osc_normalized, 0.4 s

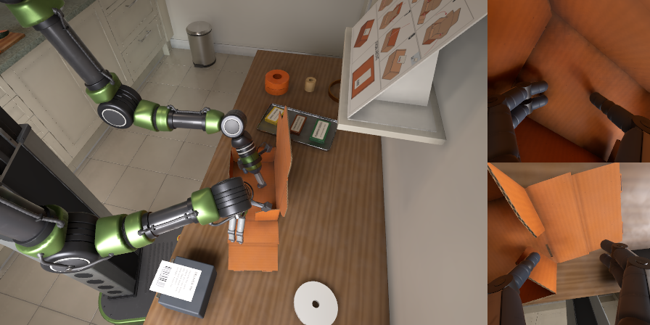R 484 -110 64, -3 -9 -100, -31 -94 10, 92, tips 0 -54 147, 12 56 147, -12 56 147. L 543 74 12, 10 6 -99, 41 -91 -1, 59, tips 0 39 137, 12 -37 139, -12 -37 138. Base. Camera 489 -457 812, 2 60 -80, 99 -9 -4

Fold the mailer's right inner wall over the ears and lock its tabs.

[0.095, -0.115, 0.188, 0.147, -0.044, 0.049, -0.19, 0.000, -0.021, -0.008, 0.000, -0.003, -0.009, 0.000, -0.006, -0.009, 0.000, 0.001, 0.000, 0.000, 0.000, 0.000, 0.01, 0.000, 0.000, 0.000, 0.000, 0.000, 0.000, 0.000, 0.000, 0.000, 0.000, 0.000, 0.000]
